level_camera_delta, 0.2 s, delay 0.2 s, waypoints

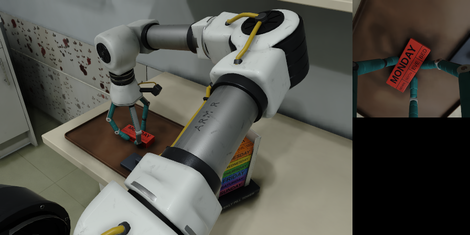R -102 518 646, 9 99 13, -55 16 -82, 39, tips 0 -32 199, 17 15 197, -16 15 197. Camera 1337, 2 57 82, 100 -4 0

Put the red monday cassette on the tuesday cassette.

R500489500501500500483t500518496i488487495m512487495
